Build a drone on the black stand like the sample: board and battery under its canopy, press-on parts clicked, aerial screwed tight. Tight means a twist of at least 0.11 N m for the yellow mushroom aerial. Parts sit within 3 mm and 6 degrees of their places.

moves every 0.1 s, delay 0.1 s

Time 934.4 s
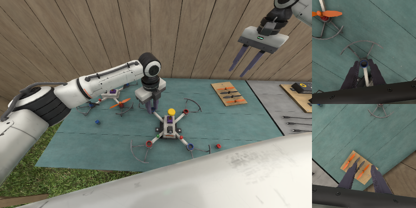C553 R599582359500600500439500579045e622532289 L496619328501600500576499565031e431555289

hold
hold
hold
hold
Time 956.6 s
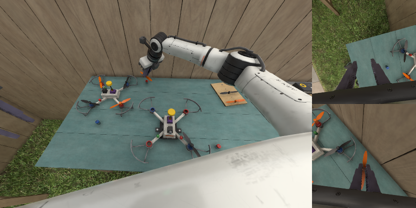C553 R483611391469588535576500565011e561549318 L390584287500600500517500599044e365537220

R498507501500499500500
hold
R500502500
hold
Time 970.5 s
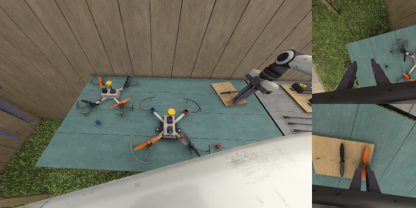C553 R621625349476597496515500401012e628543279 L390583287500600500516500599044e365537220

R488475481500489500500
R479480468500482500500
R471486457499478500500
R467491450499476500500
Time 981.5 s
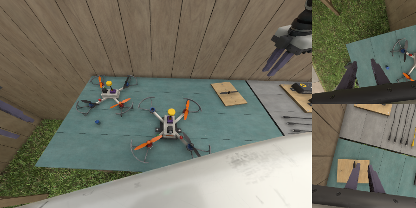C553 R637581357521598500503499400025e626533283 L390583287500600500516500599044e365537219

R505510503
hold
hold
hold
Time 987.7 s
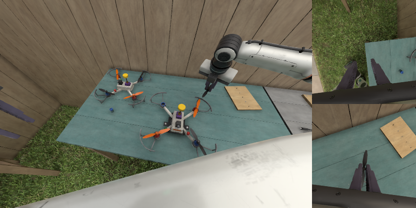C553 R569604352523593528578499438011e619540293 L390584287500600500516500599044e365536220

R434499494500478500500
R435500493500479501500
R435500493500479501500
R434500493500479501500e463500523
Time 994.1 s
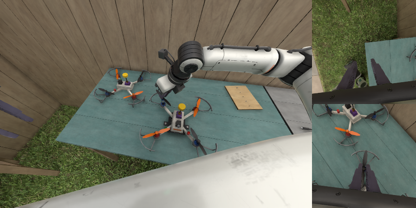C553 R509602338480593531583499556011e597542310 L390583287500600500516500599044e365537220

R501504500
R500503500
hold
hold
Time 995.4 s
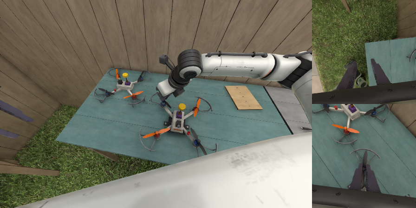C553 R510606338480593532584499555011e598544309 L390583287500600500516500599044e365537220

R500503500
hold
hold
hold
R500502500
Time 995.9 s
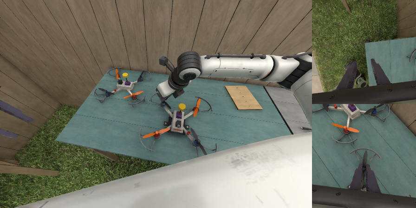C553 R510607338480593532584499555011e598544309 L390583287500600500516500599044e365537220

R500505500
R500506500
R500505500
R500503499
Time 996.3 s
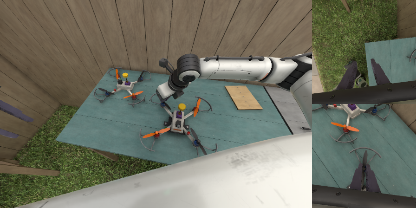C553 R510609338480593532584499555011e598545309 L390583287500600500516500599044e365537220

R499501499
R499500499
R499500499
hold
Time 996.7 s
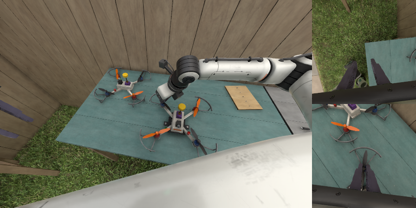C553 R509610337480593532584499555011e598546309 L390583287500600500516500599044e365537220

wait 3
R500500500501500499500
hold
R500500499500500499500
R499500500500500499500
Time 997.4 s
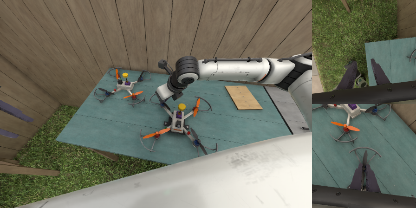C553 R509610337481593533584498555011e597546309 L390583287500600500516500599044e365537220

R499500500
hold
R499500500
hold
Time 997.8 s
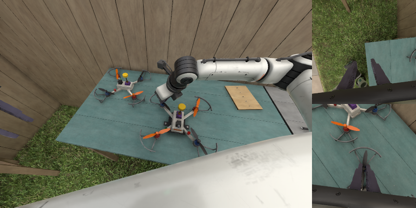C553 R509610337482593532584497555011e596546310 L390583287500600500516500599044e365537220

hold
hold
R500500500500500500514
hold
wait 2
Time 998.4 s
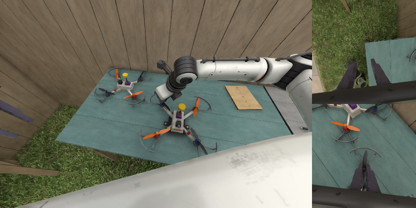C553 R509610337482593532584497555018e596546310 L390583287500600500516500599044e365537220

hold
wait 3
R502486500500501500500
R506473499499503500535
R523468498496509498500
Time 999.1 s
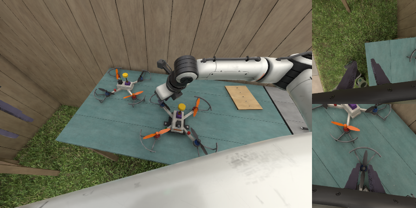C553 R509608337482593533584497554025e596545310 L390583287500600500516500599044e365537220

R542469497493516497500
R555472495491519497500e529481482
R561476494490520497500e533482477
R564477494490521497500
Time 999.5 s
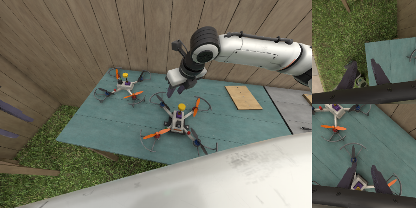C553 R525594336491596527593499536058e605538305 L390583287500600500516500599044e365537220

R564478494490521498500
R564478493490520499500
R563478493490520499500
R557482494490521500500
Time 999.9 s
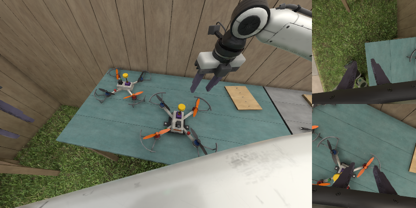C553 R553585333499599514600500507060e620534291 L390583287500600500516500599044e365537220

R549489494490520501500
R534501496493514500500
R519511498496507500500
R508510500
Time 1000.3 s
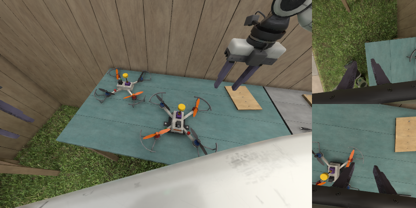C553 R573580330500600501598501480060e627534281 L390583287500600500516500599044e365537220

hold
hold
hold
hold
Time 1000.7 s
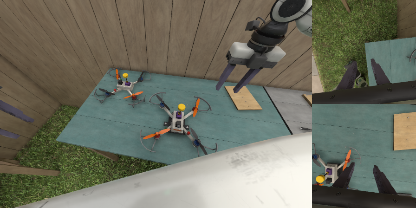C553 R575583330500600500597500478060e628534280 L390583287500600500516500599044e365537220

hold
hold
hold
hold
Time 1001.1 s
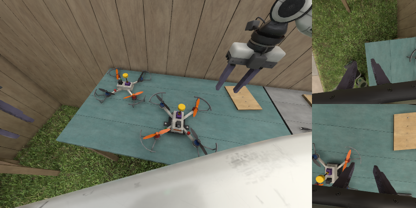C553 R575583330500600500597500478060e628534280 L390583287500600500516500599044e365537220

hold
hold
hold
hold
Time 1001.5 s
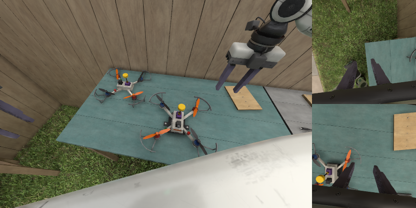C553 R575583330500600500597500478060e628534280 L390583287500600500516500599044e365537220

done
